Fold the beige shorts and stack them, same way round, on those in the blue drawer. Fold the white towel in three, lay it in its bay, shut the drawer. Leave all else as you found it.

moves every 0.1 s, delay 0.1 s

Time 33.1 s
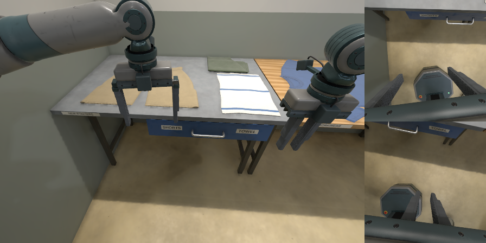C542 R574594329497600503600503492029e651541293 L478584345500600500600500509128e397530324 E494541

R483519524504517504500
R482520525504518504500
R481521527504520504500
R480522528504521504500e488505519
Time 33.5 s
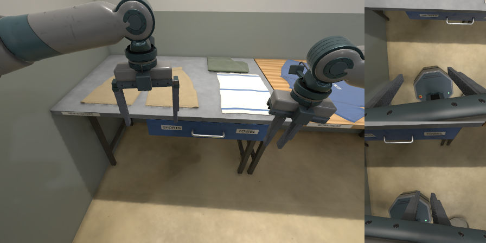C542 R569600336495600507597507475029e649543297 L478584345500600500600500509128e397530324 E494541

R479523529504522504500
R479523531505522504500
R478524532505522504500
R478525532505523504500
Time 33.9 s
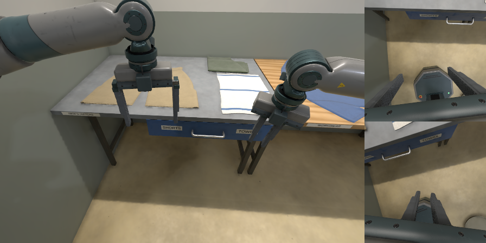C542 R563608346493599512587512453029e645545303 L478584345500600500600500509128e397530324 E494541

R478526532505523504500
R478526532505524504500
R478525533505523505500
R478525532505523505500e478514523
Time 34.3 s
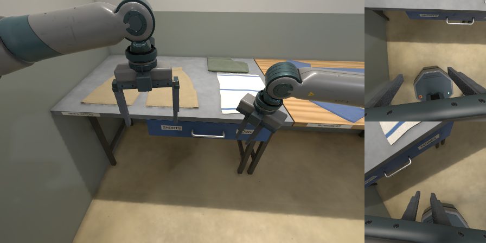C542 R556617357493598519572518432029e639549311 L478584345500600500600500509128e397530324 E494541

R479524532505523505500e476514523
R479524531505523504500e475513524
R480524531505522504500
R480523530505522504500
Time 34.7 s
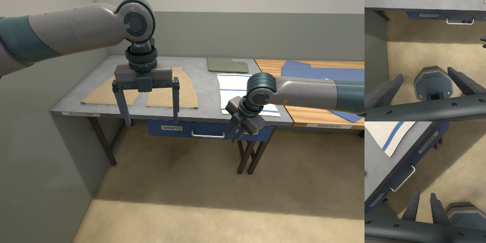C542 R549626368494597525550525417029e631554319 L478585345500600500600500509128e397530324 E494541

R482522529505521504500
R482521527504520504500
R483520526504519503500
R484519524504518503500
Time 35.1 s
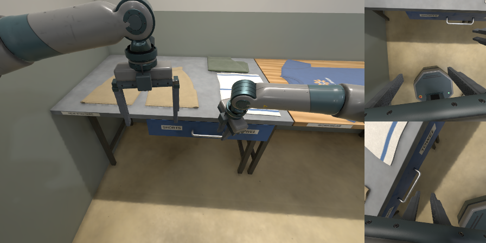C542 R543633378497595531528530409029e623559325 L478584345500600500600500509128e397530324 E494541

R485517522504516503500
R487515520504515503500
R488513518503513502500
R490512516503512502500
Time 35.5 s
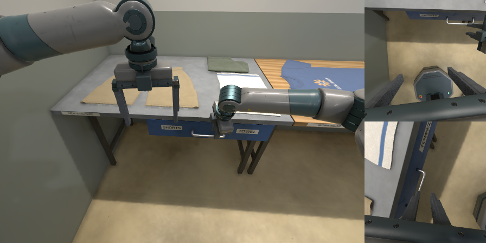C542 R538639386500594534508534406029e616564330 L478584345500600500600500509128e397530324 E494541

R491510513503510502500
R493508510502508502500
R494506507502506501500
R496503505
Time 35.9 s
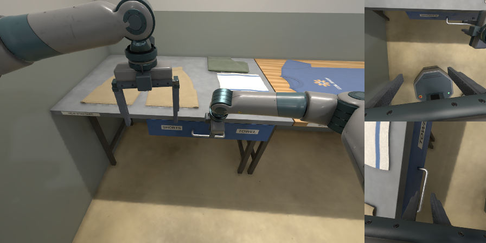C542 R535643390502593537496537407029e611567332 L478584345500600500600500509128e397530324 E494541

R497501502501502500500
hold
R500499500
hold
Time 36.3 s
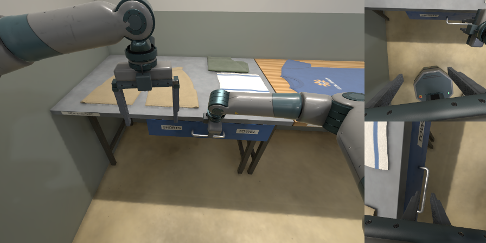C542 R534644392503593538492538408029e609568333 L478584345500600500600500509128e397530324 E494541

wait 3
R499498498
hold
hold
R500498499
hold
hold
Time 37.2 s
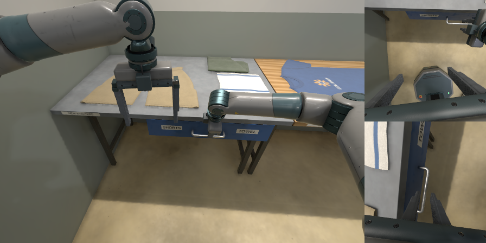C542 R535644392503593538492538408029e609568333 L478584345500600500600500509128e397530324 E494541

R500501500
R500503501
R500508502
R500511504
R500515505
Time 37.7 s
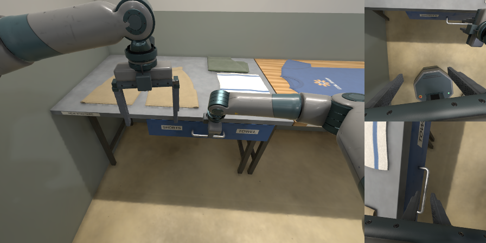C542 R535645392503593538492538408029e609569333 L478584345500600500600500509128e397530324 E494541

R500517506
R500519507
R500519507
R500518506
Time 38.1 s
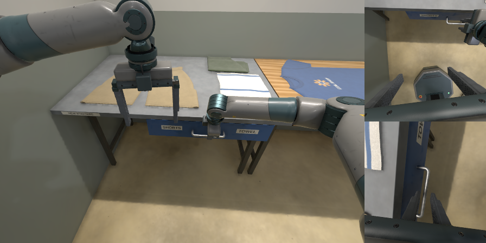C542 R535651395503593537492538408029e608572333 L478584345500600500600500509128e397530324 E494541

R500516505e493506502
R499512504e494504502
R500508503
hold
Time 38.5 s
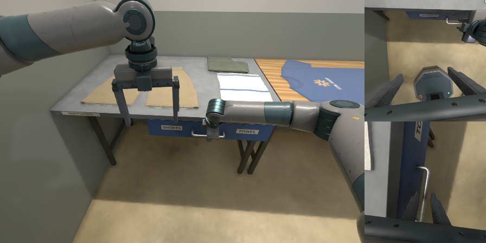C542 R535657397503593537492538408029e606574334 L478584345500600500600500509128e397530324 E494541

R500501500
hold
hold
hold
R500499499500500500493
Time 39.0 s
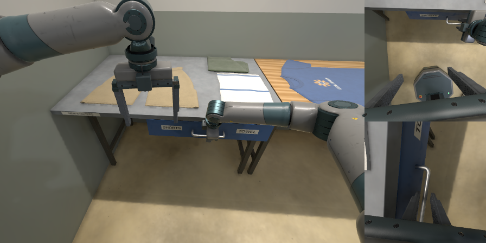C542 R535658397503593538493538408029e606575334 L478584345500600500600500509128e397530324 E494541

hold
hold
R499499500500500500493
hold
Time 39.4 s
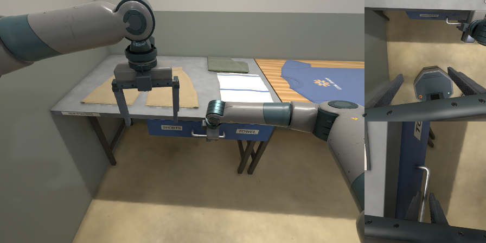C542 R535658397503593538492538408015e606575334 L478584345500600500600500509128e397530324 E494541

R499499499500500500494
hold
R500499498500500500496
hold
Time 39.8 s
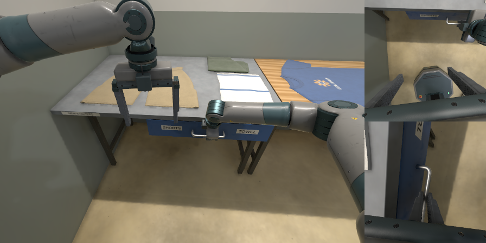C542 R535658398503593538493538408012e606575334 L478584345500600500600500509128e397530324 E494541

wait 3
R500499496
R499499494
R499499490
R499499485
R499499480
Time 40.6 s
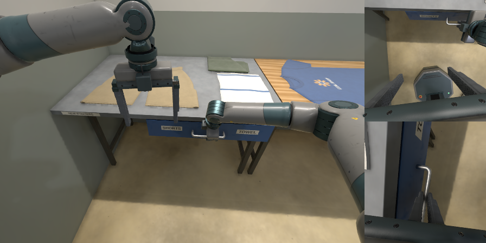C542 R535658396503593538493538408012e606575333 L478584345500600500600500509128e397530323 E494541

R498499476
R498499472
R498499469
R498499466
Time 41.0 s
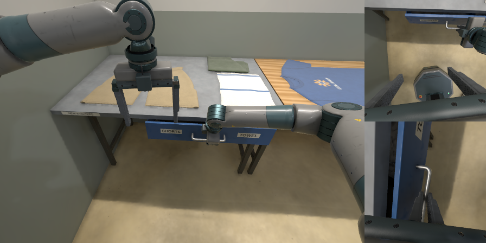C542 R534658390503592538493538408012e608576332 L478584345500600500600500509128e397530323 E494541

R498499464
R497499462
R497499460
R497499459
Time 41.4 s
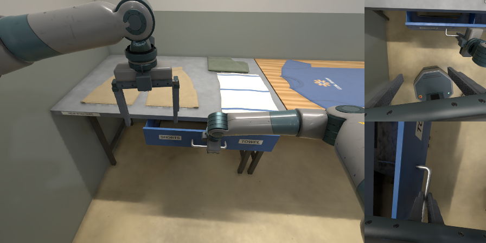C542 R533658379503592538493538408012e611577331 L478584345500600500600500509128e397530323 E494541

R497499459
R497499459e503504497
R497499459e502504498
R498499460e501505498
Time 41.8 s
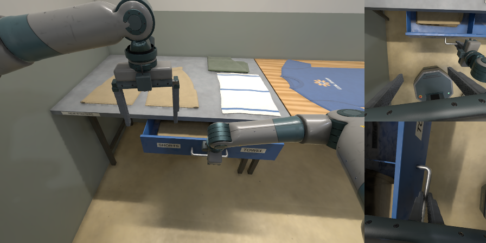C542 R532658366503592538493539408012e612579329 L478584345500600500600500509128e397530323 E494541

R498499461e500507498
R498499463e499508498
R498499466e498507499
R498499468e498507499
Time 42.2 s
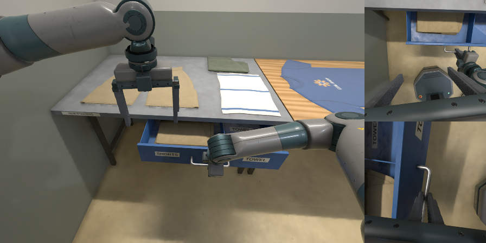C542 R531658353503592538493538408012e612581329 L478584345500600500600500509128e397530323 E494541

R498499472e497506500
R499499476
R499499480
R499500484
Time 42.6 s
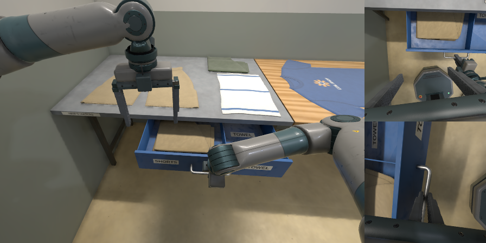C542 R531658344503592538493538408012e611583329 L478584345500600500600500509128e397530324 E494541

R500500488
hold
hold
hold
